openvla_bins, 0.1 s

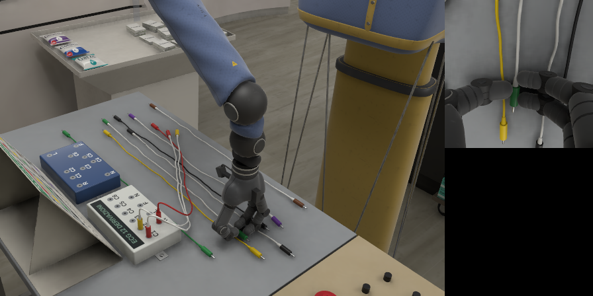R 42 204 1231, -4 84 54, 76 -32 56, 5, tips 0 -19 157, 15 6 160, -15 9 160. Base. Camera 836, 3 -84 -54

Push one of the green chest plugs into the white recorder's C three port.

128 121 124 127 129 129 0 128 128 128 128 128 128 128 128 128 128 128 128
